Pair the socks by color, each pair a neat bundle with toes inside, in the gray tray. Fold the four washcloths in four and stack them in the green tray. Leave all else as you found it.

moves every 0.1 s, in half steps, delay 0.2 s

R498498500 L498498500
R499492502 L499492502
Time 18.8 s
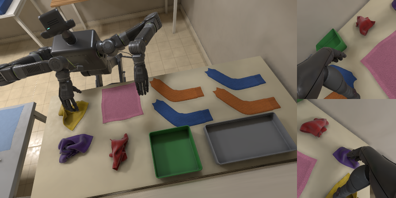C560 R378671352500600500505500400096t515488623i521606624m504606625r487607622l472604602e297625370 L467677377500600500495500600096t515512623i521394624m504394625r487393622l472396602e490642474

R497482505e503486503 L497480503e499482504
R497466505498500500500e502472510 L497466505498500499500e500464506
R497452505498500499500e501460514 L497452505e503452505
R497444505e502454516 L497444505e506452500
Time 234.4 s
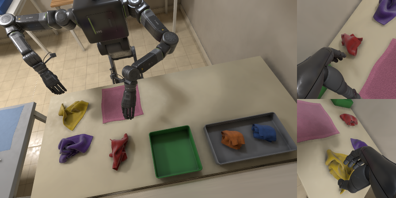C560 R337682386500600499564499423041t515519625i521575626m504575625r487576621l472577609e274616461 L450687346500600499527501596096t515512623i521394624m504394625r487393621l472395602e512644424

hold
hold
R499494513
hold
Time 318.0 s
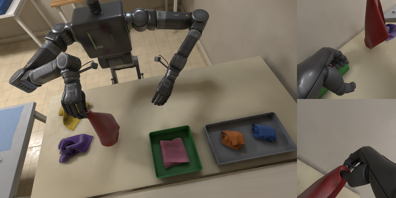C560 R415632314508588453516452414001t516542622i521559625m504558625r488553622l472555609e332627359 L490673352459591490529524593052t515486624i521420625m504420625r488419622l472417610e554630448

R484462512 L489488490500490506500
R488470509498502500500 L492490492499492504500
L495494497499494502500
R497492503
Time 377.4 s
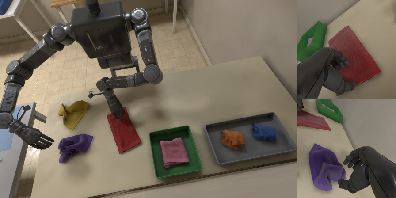C560 R335691302522597488586475456039t515520624i521574625m504574625r488575621l472577609e295642392 L423716350502600496458505591046t515483624i521423626m504423625r488422622l472420609e489652376

R493500504
hold
L502498501
hold
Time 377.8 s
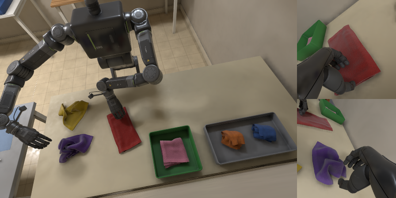C560 R331692303524597489587474459039t515520624i521574625m504574625r488575621l472577609e296643392 L423717350502600496458504590046t515483624i521423626m504423625r488422622l472420609e488653376

hold
hold
R505496503 L504498501
hold
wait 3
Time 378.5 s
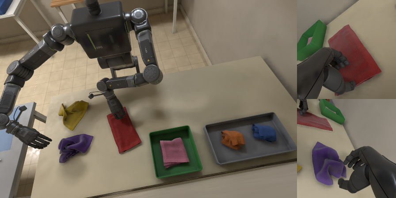C560 R331692303523597489587474459039t515520624i521574625m504574625r488575621l472577609e296643392 L423717349502600496457505590046t515483624i521423626m504423625r488422622l472420609e489653376

L502500501
L502504501
L502506501
L500504502
L500504502
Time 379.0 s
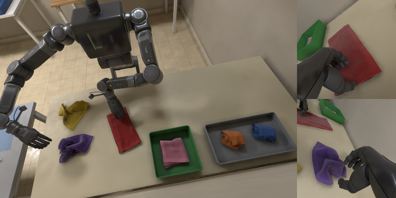C560 R331692303523597489587474459039t515520624i521574625m504574625r488575621l472577609e296643392 L423717349502600496457505590046t515483624i521423626m504423625r488422622l472420609e489653376

L500506502
L502506501
L502506501
hold
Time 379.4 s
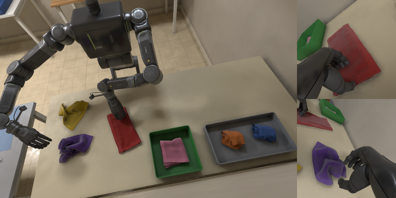C560 R331692303523597489587474459039t515520624i521574625m504574625r488575621l472577609e296643392 L423719349502600496457505590046t515484624i521423626m504423625r488422622l472420609e489654377

Lt500497500i500502500m500502500r500503500l500503500
L502504501t501492499i500505499r500507500l500507500
L504504499t501483497i500510498m500505499
L503504497t502473493i500515497m500508498r500505500l500505500
L505504497t503472491i500516496m500509498r500504500l500504500
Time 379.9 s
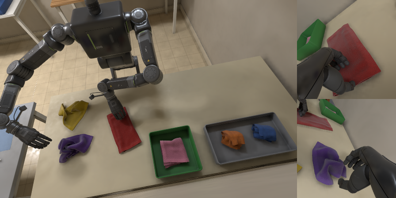C560 R331692303523597489587474459039t515520624i521574625m504574625r488575621l472577609e296643392 L423719349502600496457504590042t515482624i521425625m504424625r488425622l472423609e489654377

L504502499t502479493i500513497m500509499r500505500l500505500
L504502499498500500500t501488496i499511497m500507499r500505500l500506500
L504502499t501491497m500506499r500505500l500506500
L504504499t501491497i499512497m500506499r500505500l500505500
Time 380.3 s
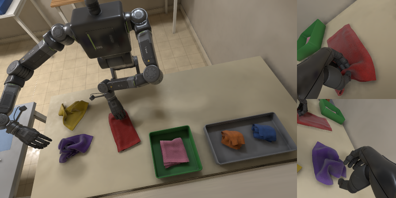C560 R331692303523597489587474459039t515520624i521574625m504574625r488575621l472577609e296643392 L424719348502600496458505590007t516456618i521437623m504433624r488433622l472430609e489654377

L505504497t501492497l501504500
L505504497t502489496i500513497m500506499r500503500
L505504497t502485494i500515495m500507498l500502500
L505504497500500500500t503484493i500515495m500507498r500502500l500502500
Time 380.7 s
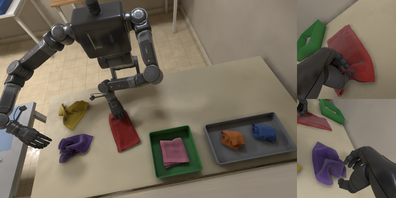C560 R331692303523597489587474459039t515520624i521574625m504574625r488575621l472577609e296643392 L424719347502600495458506590005t516457619i520438624m504437624r488439622l472437609e489654377

L505504497t503483493i500516495m501508498r500503500l500503500
L507504496i499516494
L507504496t503482492i499517494m500508497r500502500l500502500
L507504494t503481492m500509497r500502500l500502500
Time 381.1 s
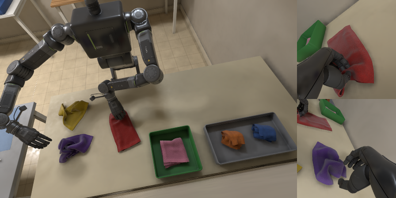C560 R331692303523597489587474459039t515520624i521574625m504574625r488575621l472577609e296643392 L424719347502600495458506590003t516457620i521439625m504438624r488441622l473440609e489654377

Lr500502500
L505504497t503480491i499518493
Lm500509496r500502500l500501500
Lt503480490i499519493m500510496l500501500
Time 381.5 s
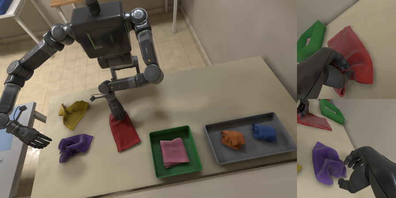C560 R331692303523597489587474459039t515520624i521574625m504574625r488575621l472577609e296643392 L425719346502600495458506591003t516457621i521439625m504439625r488444622l473442609e490654377

L506504499500500498500
Lt503479490l500501500
L504504501r500502499
Li499519492m501510496l500501500
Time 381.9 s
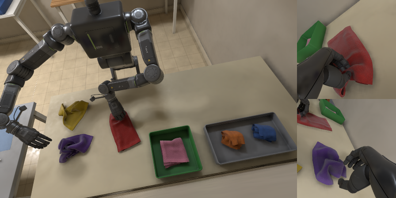C560 R331692303523597489587474459039t515520624i521574625m504574625r488575621l472577609e296643392 L425719345503600494458506591002t515457621i521440626m503440625r488445622l473443609e490654377

Lt503478490
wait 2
L506496499502500501500i500520492l500501500
L507488496
L508478492505498503500t503478489m501511495r500502500
L506470492505498503500i497520492
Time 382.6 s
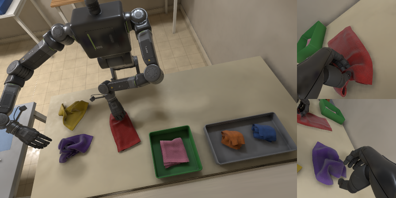C560 R331692303523597489587474459039t515520624i521574625m504574625r488575621l472577609e296643392 L425718345502600495458506591002t516456621i522440626m504440626r487446622l473445609e490653377

L506464490505500503500
L506466492505502503500
L506470492505500503500
L505476495t502477489i498521492
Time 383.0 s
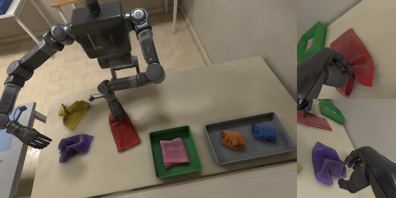C560 R331692303523597489587474459039t515520624i521574625m504574625r488575621l472577609e296643392 L426713343501600498458502591002t517456621i522439626m504440625r487448622l473445609e492651376

L502486500l500501500
Lm500511496r500501500
Lt502476488i497521491
L502498501l500501500
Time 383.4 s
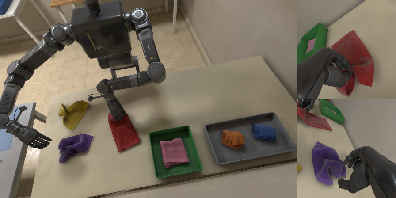C560 R331692303523597489587474459039t515520624i521574625m504574625r488575621l472577609e296643392 L427709342500600500457500590002t517456622i523440626m504440626r487448622l473446609e494648376

Li497522491m501511495r500501500
hold
hold
hold
hold
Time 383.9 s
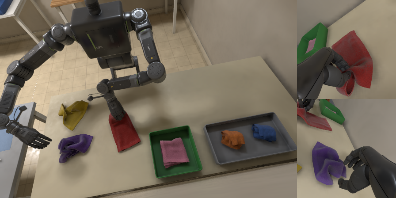C560 R331692303523597489587474459039t515520624i521574625m504574625r488575621l472577609e296643392 L427709342500600500458500591001t515457622i517440626m504442626r487449622l473447609e494648376

hold
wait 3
L508500506500502500500
L513504511498504500500e511494501
L520506516498506499500
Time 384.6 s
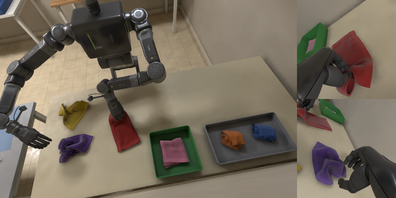C560 R331692303523597489587474459039t515520624i521574625m504574625r488575621l472577609e296643392 L427709342500600500458500591001t515457622i516440626m504442626r487449622l473447609e494648376

L523506517498506499500
L523508517498506499500
L521508517496506499500
L518510516498506499500
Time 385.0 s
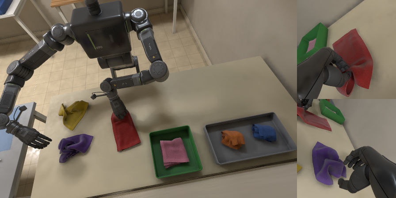C560 R331692303523597489587474459039t515520624i521574625m504574625r488575621l472577609e296643392 L430711345501600499461501592001t515457622i516440626m504442626r487449622l473447609e497648377

L515512517498506499500
L515512517498506499500
L513512517498506500500
L510512516500508500500m501510495
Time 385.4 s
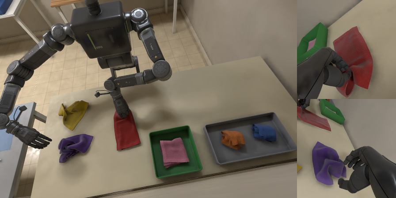C560 R331692303523597489587474459039t515520624i521574625m504574625r488575621l472577609e296643392 L434713348501600496465504594001t515457622i516440626m504442626r487449622l473447609e501649378

L507510513500508500500
L502510510
L500510508498502500500
L498508507498502500500
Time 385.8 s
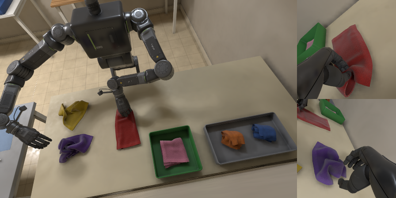C560 R331692303523597489587474459039t515520624i521574625m504574625r488575621l472577609e296643392 L435716350501600496470504595001t515457622i516440626m504442626r487449622l473447609e504650380

L498504507
L499502504500502500500
hold
hold
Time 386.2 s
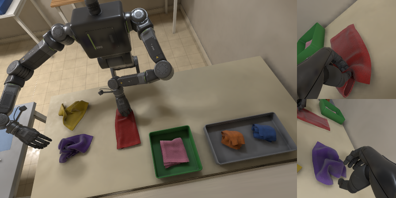C560 R331692303523597489587474459039t515520624i521574625m504574625r488575621l472577609e296643392 L435718351501600495471505596001t515456622i516440626m504442626r487449622l473447609e504651380

hold
L501498504t503480490i504520492m501507496r500498500l499498501
Lt501498498i504506497m500496499r500492500l498489502
L500498506t499520502i503488499m500489499r500481501l499479501
L500496508t497528503i501483499m500485500r500478500l501478499
L498496509t498528502i501481500m500486501r501485500
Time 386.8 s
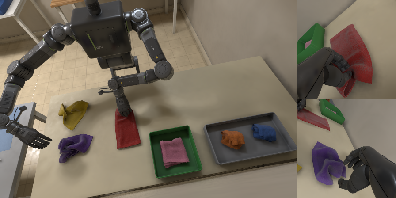C560 R331692303523597489587474459039t515520624i521574625m504574625r488575621l472577609e296643392 L435718351501600495472505596002t517457622i520439626m504441625r487446622l471443610e504651380

L500496508t499514500i500491500m500490500r500490499l501492499
L499498511t500503500i500498500
L499498511e495496495
L499496511
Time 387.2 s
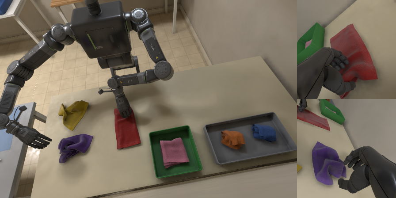C560 R331692303523597489587474459039t515520624i521574625m504574625r488575621l472577609e296643392 L434717353501600495472505596049t515486624i521421625m504424625r488424622l472421610e503651380

L500494508
L500496510
L500496510t500502500i500498500m500498500r500498500l500498500
L499496511
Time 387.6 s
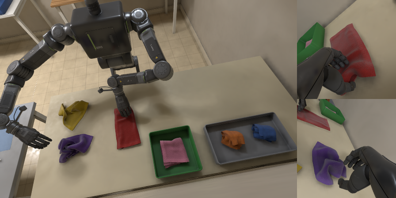C560 R331692303523597489587474459039t515520624i521574625m504574625r488575621l472577609e296643392 L434717354501600495472505596049t515485625i521421625m504422625r487421621l472420610e503651380

L498492509
L498484509
L500474508
L500466508
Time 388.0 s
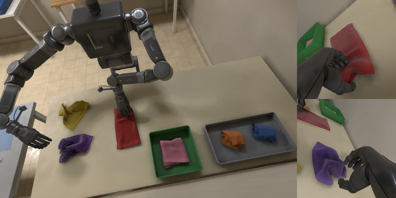C560 R331692303523597489587474459039t515520624i521574625m504574625r488575621l472577609e296643392 L433716356501600495472505596052t515487625i521420625m504420625r487420621l472418610e502651380

L500460508
L500462508
L501470506
L501482504e494486493
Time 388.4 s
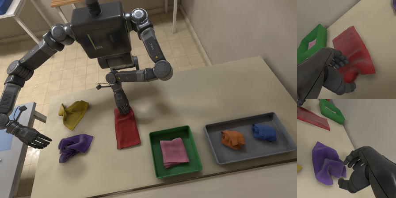C560 R331692303523597489587474459039t515520624i521574625m504574625r488575621l472577609e296643392 L433710357501600495472505596052t515487625i521420625m504420625r487420621l472418610e503649379

Le495490495
hold
hold
L502498501
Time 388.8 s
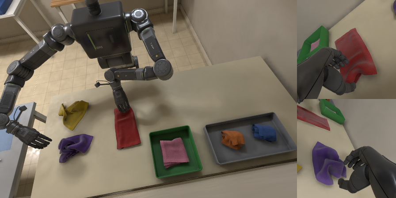C560 R331692303523597489587474459039t515520624i521574625m504574625r488575621l472577609e296643392 L433706358501600495472505596052t515487625i521420625m504420625r487420621l472418610e503647378

L502502501t500501500i500499500m500499500r500498500l500498500
L503510497498502499500
L503518495498506499500m500499500r500499500
L502524493496508499500
L504526493496508499500
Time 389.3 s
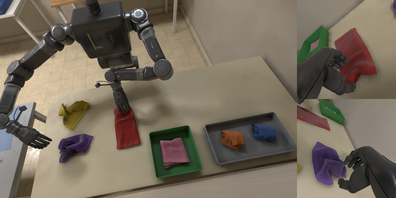C560 R331692303523597489587474459039t515520624i521574625m504574625r488575621l472577609e296643392 L433708357502600494473506596054t515487625i521419625m504419625r487418621l472416610e503647378

L505526497496510499500
L504524499
L502522501498504500500
L500518500
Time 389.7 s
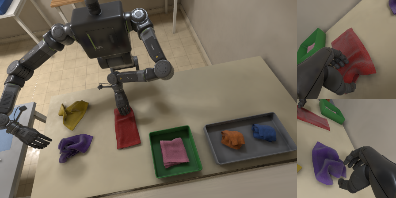C560 R331692303523597489587474459039t515520624i521574625m504574625r488575621l472577609e296643392 L433713356502600492479508597054t515488625i521419625m504419625r487418621l472416610e504649379

L500514502
L500512502
L500510502
L500506502
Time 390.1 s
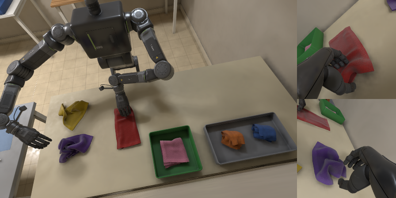C560 R331692303523597489587474459039t515520624i521574625m504574625r488575621l472577609e296643392 L433717356502600491480509598054t515488625i521419625m504419625r487418621l472416610e504651380

hold
hold
L502498501
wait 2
L502502501
L502504501
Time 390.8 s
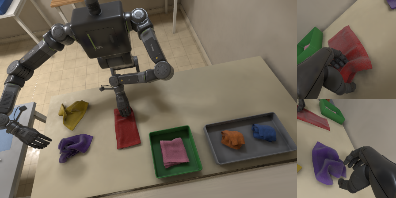C560 R331692303523597489587474459039t515520624i521574625m504574625r488575621l472577609e296643392 L433719356502600491480509598054t515488625i521419625m504419625r487418621l472416610e504652381

L502506501
L502506501
hold
Lt501497500i500503500m500502500r500503500l500501500
